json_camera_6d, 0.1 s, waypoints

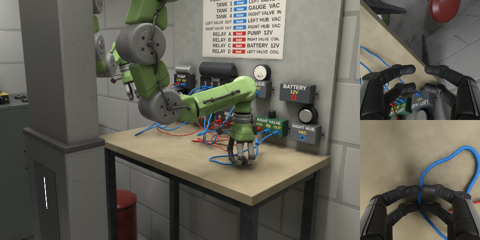R 201 151 1136, -1 98 22, -22 -22 95, 0, tips 18 -7 131, 18 9 131, -18 7 132, -18 -9 132. L -219 -103 1691, 29 93 22, -6 -21 98, 14, tips 19 15 130, 18 -15 130, -18 -15 130, -18 15 130. Base. Camera 395, 0 -98 -21
{"right": {"position": [0.201, 0.151, 1.136], "rotation": [-0.976, 0.038, -0.216, -0.219, -0.216, 0.952], "gripper": 0.000, "thumb": [0.018, -0.007, 0.131], "index": [0.018, 0.009, 0.131], "middle": [-0.018, 0.007, 0.132], "ring": [-0.018, -0.009, 0.132]}, "left": {"position": [-0.219, -0.103, 1.691], "rotation": [-0.955, 0.297, 0.004, -0.062, -0.211, 0.976], "gripper": 0.014, "thumb": [0.019, 0.015, 0.130], "index": [0.018, -0.015, 0.130], "middle": [-0.018, -0.015, 0.130], "ring": [-0.018, 0.015, 0.130]}, "base": [0.000, 0.000, 0.000]}

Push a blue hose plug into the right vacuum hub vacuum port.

{"right": {"position": [0.195, 0.151, 1.121], "rotation": [-0.962, 0.033, -0.270, -0.270, -0.208, 0.940], "gripper": 0.001, "thumb": [0.018, 0.005, 0.122], "index": [0.018, -0.011, 0.117], "middle": [-0.018, -0.012, 0.118], "ring": [-0.018, 0.012, 0.118]}, "left": {"position": [-0.220, -0.103, 1.691], "rotation": [-0.954, 0.299, 0.000, -0.066, -0.210, 0.976], "gripper": 0.014, "thumb": [0.019, 0.015, 0.130], "index": [0.018, -0.016, 0.131], "middle": [-0.018, -0.015, 0.131], "ring": [-0.018, 0.016, 0.131]}, "base": [0.001, 0.000, 0.000]}
